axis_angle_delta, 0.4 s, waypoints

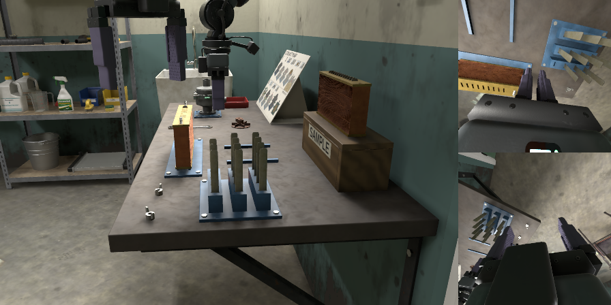R 463 2 315, 0 0 -100, 0 -100 0, 94. L 233 333 194, 0 -1 -100, 77 -64 0, 15. Base. Camera 903 -254 374, -69 64 -33, 68 73 -2

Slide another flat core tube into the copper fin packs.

right position: 0.0 0.0 0.0; rotation: 0.72 0.69 0.06 0.1
left position: 7.5 -2.4 -1.5; rotation: 0.76 0.63 -0.12 0.1
base: 0.0 0.0 0.0
